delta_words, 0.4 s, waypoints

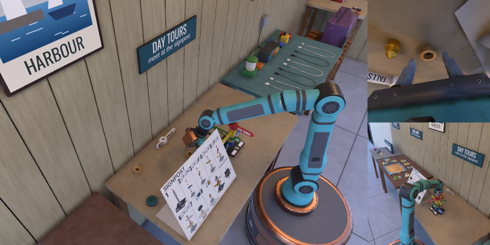R 60 1167 978, -36 92 -16, 39 -1 -92, 60. Base. Camera 1203, 1 70 72, 100 -2 0

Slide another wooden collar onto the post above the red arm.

R left 4 down 18 near 2 tipaway 1
